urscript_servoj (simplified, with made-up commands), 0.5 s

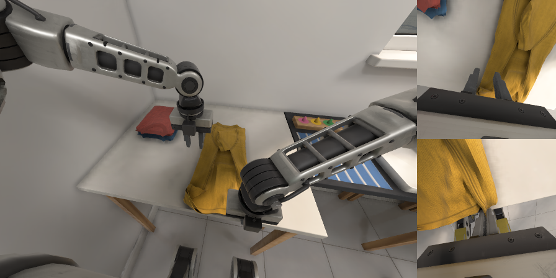R joints 100 18 -120 132 -100 66 -66, 251 -67 15, 0 -5 -100, -1 -100 5, 3. L joints 114 29 -120 105 106 -68 68, 423 111 106, 1 -1 -100, 1 -100 1, 32. Torso joints 301. Base. Camera 120 14 438, 70 12 -70, 17 -99 0
right: servoj([1.7407, 0.3209, -2.0975, 2.2988, -1.7489, 1.1593, -1.1572])
right: rq_move(247)
left: servoj([1.9875, 0.5129, -2.0907, 1.8351, 1.8558, -1.1904, 1.1842])
left: rq_move(181)
set_torso([0.301])
set_base([0.000, 0.000, 0.0000])

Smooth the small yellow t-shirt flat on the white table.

right: rq_move(251)
left: servoj([2.0139, 0.5688, -2.1049, 2.0529, 1.7923, -1.1543, 1.3299])
